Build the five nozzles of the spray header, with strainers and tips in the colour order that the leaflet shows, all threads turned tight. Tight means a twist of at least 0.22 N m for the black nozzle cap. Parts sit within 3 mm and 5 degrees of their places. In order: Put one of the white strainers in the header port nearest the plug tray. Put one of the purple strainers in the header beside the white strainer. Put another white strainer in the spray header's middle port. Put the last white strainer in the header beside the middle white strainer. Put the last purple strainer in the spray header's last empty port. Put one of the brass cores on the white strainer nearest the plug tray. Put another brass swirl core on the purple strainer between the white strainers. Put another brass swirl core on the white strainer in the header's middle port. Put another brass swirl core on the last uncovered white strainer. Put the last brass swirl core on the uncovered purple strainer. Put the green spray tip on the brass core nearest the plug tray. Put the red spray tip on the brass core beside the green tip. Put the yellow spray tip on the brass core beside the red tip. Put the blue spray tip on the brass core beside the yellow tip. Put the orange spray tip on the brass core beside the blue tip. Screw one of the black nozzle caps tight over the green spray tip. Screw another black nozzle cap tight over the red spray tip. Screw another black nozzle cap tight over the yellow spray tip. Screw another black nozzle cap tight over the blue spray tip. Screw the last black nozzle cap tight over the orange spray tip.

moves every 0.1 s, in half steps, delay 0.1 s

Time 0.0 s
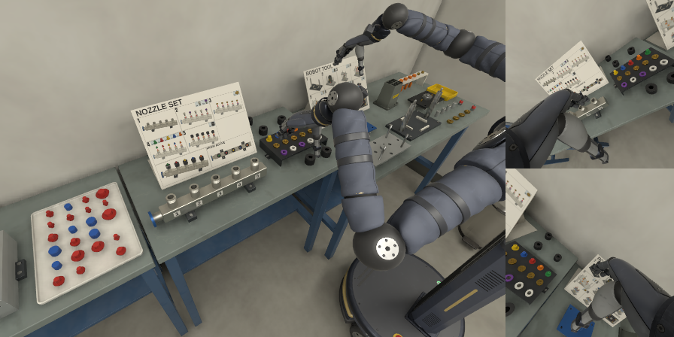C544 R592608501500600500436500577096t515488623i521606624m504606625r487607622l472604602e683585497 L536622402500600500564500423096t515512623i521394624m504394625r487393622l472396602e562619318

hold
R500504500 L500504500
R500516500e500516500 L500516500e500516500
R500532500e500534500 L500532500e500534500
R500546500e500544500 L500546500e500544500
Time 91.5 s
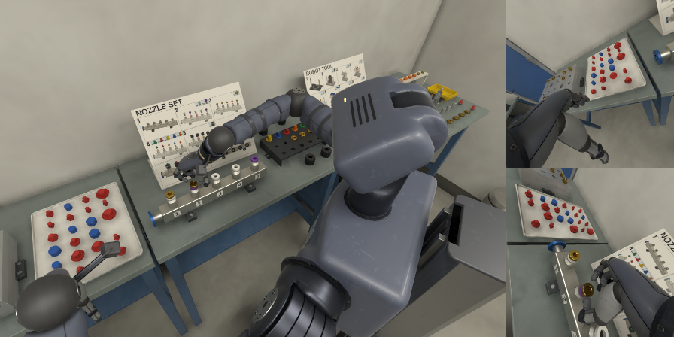C544 R452660396500600500403500526022t516521607i517572608m507543572r490540563l478541556e536613445 L409648302500600500583500444096t515512623i521394624m504394625r487393622l472396602e458645228

R537470533r500500502l500500501
R560474552l500500501e573484534
R576482568e595488537
R582490573e611498536
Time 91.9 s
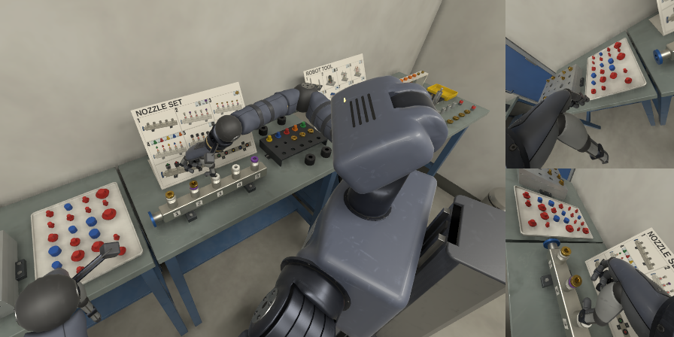C544 R461654405499600500403499526022t516521607i517572608m507543574r490540566l478541558e551610451 L409648302500600500583500444096t515512623i521394624m504394625r487393622l472396602e458644228

R582496573l501499501e611506526
R582500573e615506518
R582502573e618506510
R582504573500498498500l500499501e616504500
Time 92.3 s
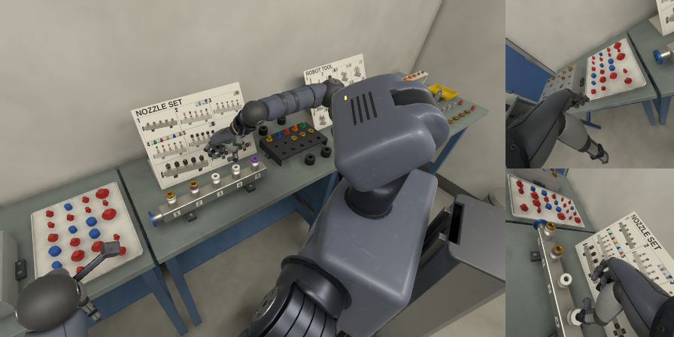C544 R479653420499600500403499526022t516521607i517572608m507543574r490540566l478540559e576611456 L409648302500600500583500444096t515512623i521394624m504394625r487393622l472396602e458644228

R582506573
R582508573
R580508573
R580510573l501500500
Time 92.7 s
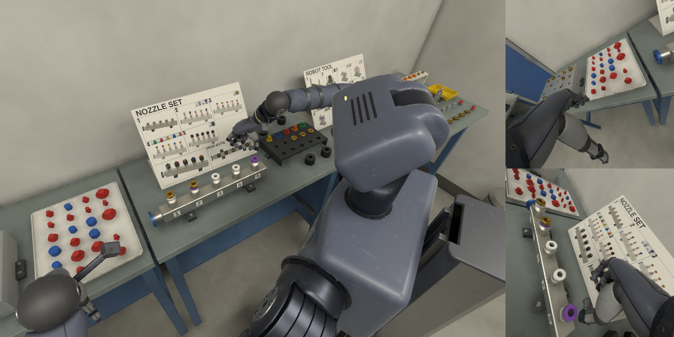C544 R496655436500600500403500525022t516521607i517572608m507543574r490540566l478539559e600613453 L409648302500600500583500444096t515512623i521394624m504394625r487393622l472396602e458644228

R582512573
R582514575
R582516573
R580520573
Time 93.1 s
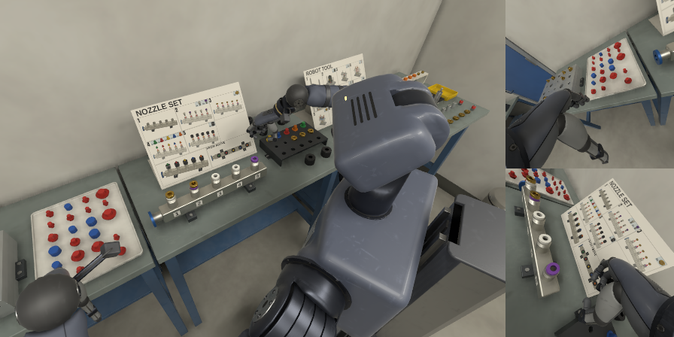C544 R514657452500600500403500525022t516521607i517572608m507543574r490540566l479539559e619613445 L409648302500600500583500444096t515512623i521394624m504394625r487393622l472396602e458644228

R580522571
R580526571
R580528571e541500469
R576536570e533502475
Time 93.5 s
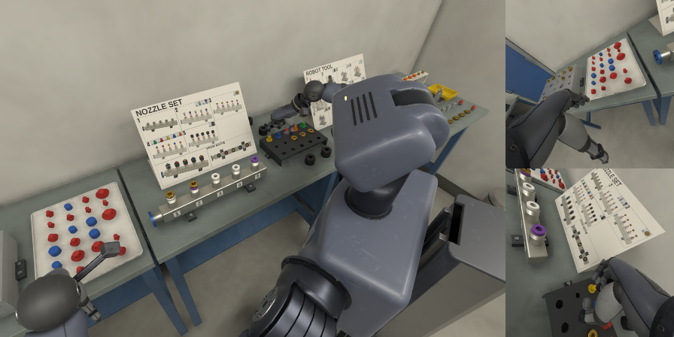C544 R531662468500600500403500525022t516521607i517572608m507543574r490540566l479539559e631613437 L409648302500600500583500444096t515512623i521394624m504394625r487393622l472396602e458644228

R572544566500498500500e523502481
R556552550e516500487
R537556533e504502498
R519548515
